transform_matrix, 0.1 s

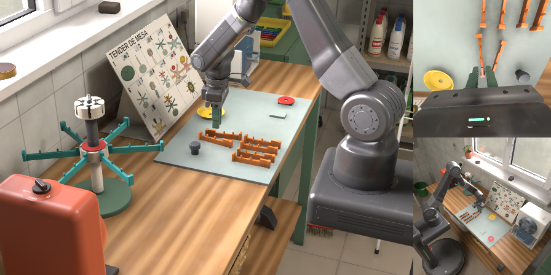R 510 -186 60, 0 0 -100, -14 99 0, 17. Base. Camera 2 1255 859, 31 -82 -49, -94 -35 1
matrix: -0.991 -0.136 0.001 0.510 -0.136 0.991 -0.002 -0.186 -0.001 -0.003 -1.000 0.060; gripper: 0.017
base: 0.000 0.000 0.000

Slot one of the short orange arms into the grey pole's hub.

matrix: -0.992 -0.128 0.000 0.510 -0.128 0.992 -0.002 -0.187 0.000 -0.002 -1.000 0.044
